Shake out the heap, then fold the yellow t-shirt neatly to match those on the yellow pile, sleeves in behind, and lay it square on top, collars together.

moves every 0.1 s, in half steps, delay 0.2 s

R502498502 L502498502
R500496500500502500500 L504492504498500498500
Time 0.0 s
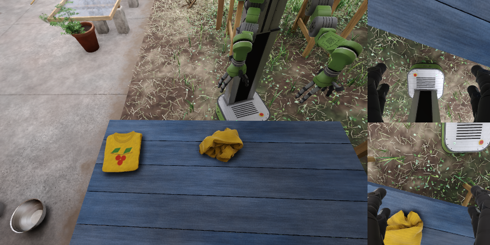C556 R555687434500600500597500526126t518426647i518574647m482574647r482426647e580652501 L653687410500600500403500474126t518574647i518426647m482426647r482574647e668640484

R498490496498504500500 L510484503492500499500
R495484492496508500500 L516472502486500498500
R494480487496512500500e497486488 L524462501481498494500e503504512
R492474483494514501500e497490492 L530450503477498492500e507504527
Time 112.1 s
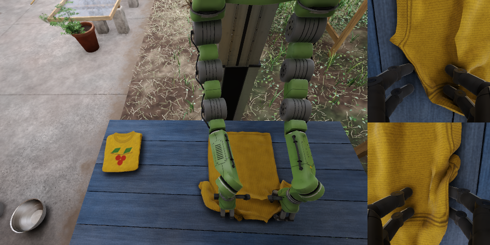C556 R532730286506599486495486401047t518469646i518532646m482532646r482468646e521659372 L590730284492599486505514599047t519532646i518469646m482469646r482531646e605660369

Lt500502501i500496501m500497501r500503501
Lr500508502
hold
Lr500505501
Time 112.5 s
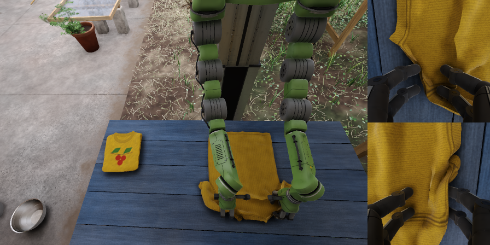C556 R532730286506599486495486401046t518469646i518531646m482532646r482468646e521659372 L590730284492599486505514599039t519529646i518474646m482474646r482526646e605660369

Li500498500
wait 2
R500498500498500500500 L500498500
R500496496 L502496496498500500500
R499494490496500500500 L501494490494500501500
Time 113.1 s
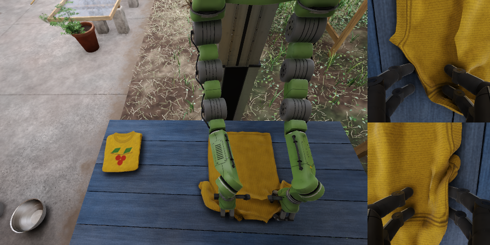C556 R532730286506599485495486401046t518469646i518531646m482532646r482468646e521659372 L590730283492599486505514599046t519531647i518469647m482469647r482531647e605659369

R498492486492500501500 L498492486492500501500
R498492484490500501500 L498490482492500501500
R498492482490500501500 L498490482492500499500
R500490482492500501500 L500490482490500499500
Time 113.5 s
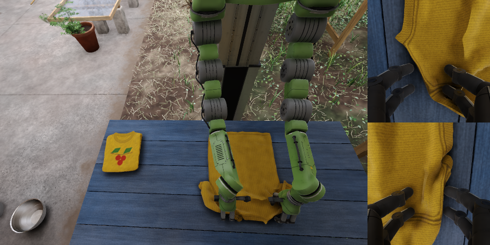C556 R532729282506598481495481402046t518469646i518531646m482532646r482468646e521658371 L590729279492598482505519598046t519531647i518469647m482469647r482531647e605658368

R498488484492500501500 L500488482490500501500
R499482488490500499500 L501482488490500501500
R499476494490500499500 L500478496492500501500
R500474498490500501500 L498474498492500501500
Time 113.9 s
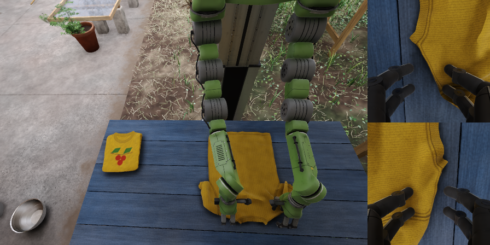C556 R532727278506596474495475403046t518469646i518531646m482532646r482468646e521657371 L590727275492596475505526597046t519531647i518469647m482469647r482531647e605658368

R500474498492500501500 L500472498490500499500
R500476500492500501500 L500478498492500499500
R500478498 L500480498494500501500
R500486500496500500500 L500484500494500501500
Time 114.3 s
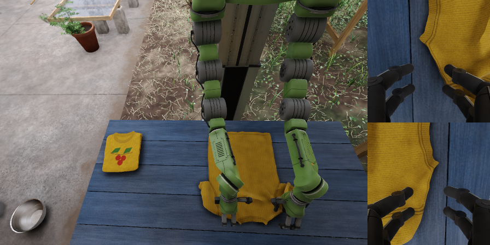C556 R531721277505595468496468405046t518469646i518531646m482532646r482468646e521660374 L590721274492595469505532595046t519531647i518469647m482469647r482531647e605661370

R500488498496500498500 L500488500
hold
hold
R500498504
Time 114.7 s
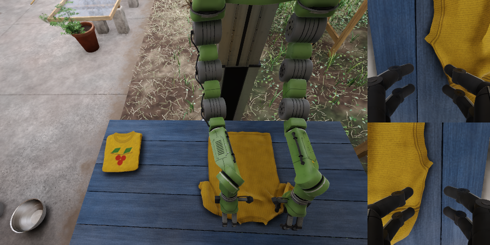C556 R532719276506594466495466406046t518469646i518531646m482532646r482468646e521661375 L589719273491594466505534594046t519531647i518469647m482469647r482531647e605662371

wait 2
R499492506500498502500t500494500i500505500m500505500r500495500 L501492506500496502500t500505500i500495500m500495500r500505500
R495486511502492504500t500489500i500511500m500511500r500489500 L501484510503492506500t500510500i500490500m500489500r500511500
R494480517507486505500t500484500i500516500m500516500r500484500 L502476516505488510500t500515500i500485500m500484500r500516500
R490474521509482509500t500482500i500519500m500518500r500482500 L502468520507484513500t500517500i500482500m500482500r500518500
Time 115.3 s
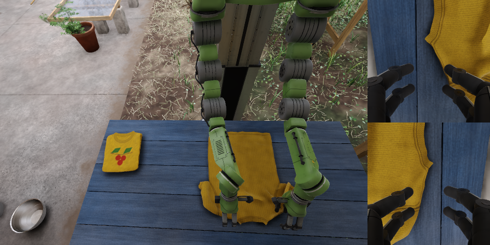C556 R531718277505594466497466406050t518466646i518533646m482533646r482467646e521661375 L590718274491594467503533594050t519533647i518467647m482468647r482533647e605662372

R489468525511480509500t500482500i500519500m500519500r500481500 L503462526510480515500t500518500i500481500m500481500r500519500
R487464526513476511500t500483500i500519500m500519500r500482500 L503458528512478515500t500517500i500481500m500481500r500519500
R487464528515476510500t500487500m500513500 L503458528512476517500t500514500
R487464528515476510500 L503458526512476519500i500492499
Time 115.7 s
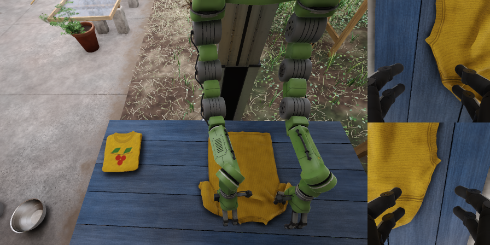C556 R529713281504596474513473404093t518445647i518554647m482554647r482446647e520659374 L590711278486595471487527595091t519554647i518447647m482447647r482554647e607662373

R489464527513474511500 L503456528512476517500
R489464527513474511500 L503456528512476517500
R489464529513476511500t500501500 L501458528512478517500t500499500
R487464530513476511500 L501458528512478517500
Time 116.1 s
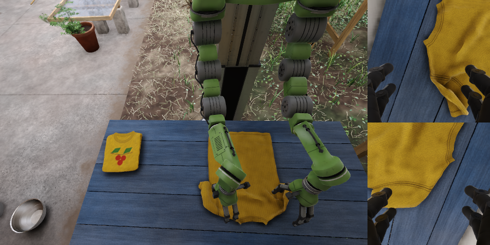C556 R526705287500599484533485407113t518435647i518564647m482564647r482437647e520656373 L590702284478595476467516593112t519565647i518436647m482437647r482564647e610660375

R487466530513476511500 L503458530512476517500
R487468528513476511500 L503458530510476517500
R485474532509472507500 L502458534503474512500
R484478536502470502500 L500458540497470506500
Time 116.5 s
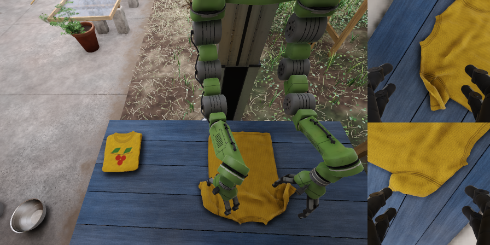C556 R524698293494600493551497414112t518436647i518564647m482564647r482437647e521653373 L591693290470593479449503586112t519564647i518436646m482437647r482564647e612659377

R480482538500470500500 L499456542494470505500
R480482538502470500500 L499456542494470503500
R482484536502470500500 L501458542494472503500e496516533
R482484534500470500500 L500460540494472505500
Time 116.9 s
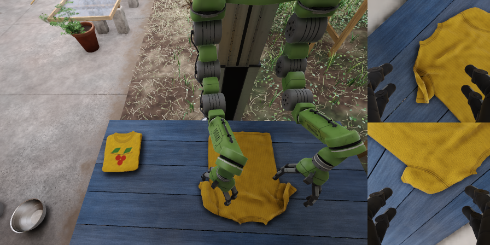C556 R520693300493600493569500428112t518436647i518564647m482564647r482437647e519656378 L591684298471591470431502572112t519564647i518436646m482437647r482564647e612662387

R482484534502472500500 L500460540494470505500
R484482534502472500500 L500458540494470503500
R482482536500470500500 L501458542494470503500
R482482538500470500500 L501458542494470503500
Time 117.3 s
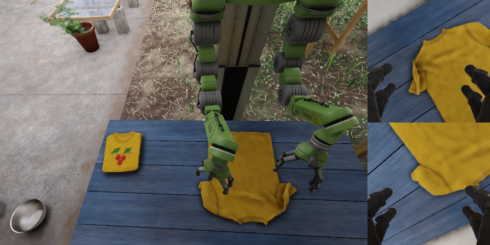C556 R516690308495600492584500445112t518436647i518564647m482564647r482437647e516658384 L591675306477588459416503554112t519564647i518436646m482437647r482564647e610664396

R482482536502470500500 L501458542494470505500
R482482536502470500500 L500460540494470505500
R482482536500470500500 L500460540494470503500
R484484534500470502500 L498460540494472503500
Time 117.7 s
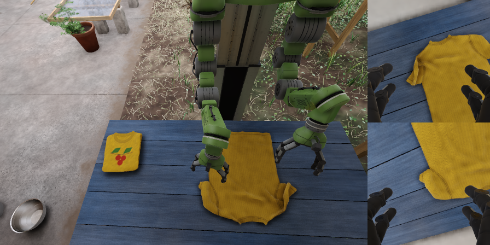C556 R512686315497600491594500466112t518436647i518564647m482564647r482437647e514657391 L592665315484585450406502533112t519564647i518436646m482437647r482564647e609663404

R485486532502472502500 L500462536494474503500
R487486528502478500500 L502468532496476502500
R490490521500484500500 L501476524498482502500
R494494515500488500500 L500484516498488502500
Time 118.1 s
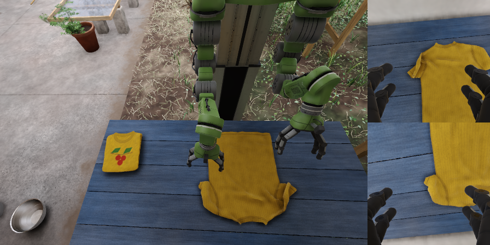C556 R509683322499600491599500488112t518436647i518564647m482564647r482437647e513654398 L592657323494583444401501512112t519564647i518436646m482437647r482564647e608661410

R497496508 L501492508
L500496504
hold
hold
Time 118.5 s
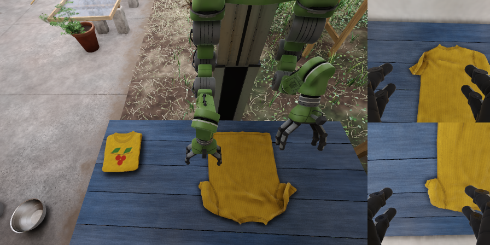C556 R507682325500600491600500495112t518436647i518564647m482564647r482437647e512653400 L592654326497582443400500505112t519564647i518436646m482437647r482564647e607660411

R500498502
hold
L502502502500502500500t500495500i500506501m500504500r500496500e502496504
L506506497502506498500t500489500i500512501m500510500r500490500
L510514495504510498500t500489499i500512500m500511499r500489499
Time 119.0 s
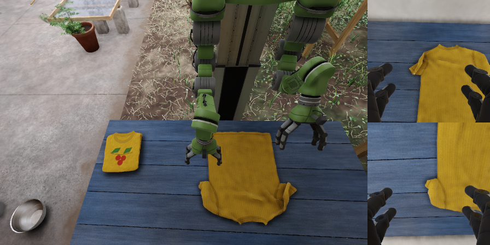C556 R507682325500600491600500495112t518436647i518564647m482564647r482437647e512653399 L592654326497582443400500505112t519564647i518436646m482437647r482564647e607660411

L511520493506514497500t500492500i500511500m500511500r500489500
L515524490508518497500t500495500i500510500m500511500r500489500
L519530488508520495500t500496500i500512500m500512500r500488500
L519532488510522495500t500495500i500511500m500512500r500488500
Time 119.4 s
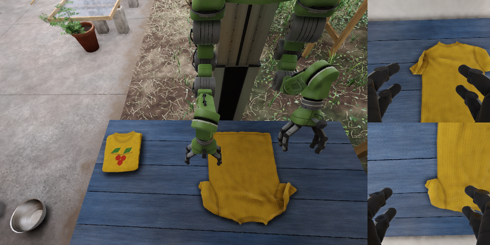C556 R507682325500600491600500494112t518436647i518564647m482564647r482437647e512653399 L594658324494584446401502514087t519552647i518449647m482449647r482552647e609660410

L519532488510522495500t500493500i500511500m500512500r500488500
L519532486510522495500t500492500i500512500m500512500r500488500
L519532486510522495500t500491500i500512500m500512500r500488500
L519534488510524495500t500491500i500512500m500512500r500488500
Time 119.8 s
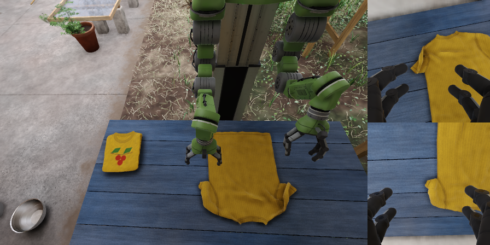C556 R507682325500600491600500494112t518436647i518564647m482564647r482437647e512653399 L598665321489588454405504530068t519545647i518462647m482462647r482538647e611660407

L519532488510524495500t500488500i500513500m500512500r500488500
L521532486510522495500t500488500i500513500m500512500r500488500
L519532486508522495500t500488500i500513500m500513500r500487500
L519534486508522495500t500488500i500506500m500506500r500492500
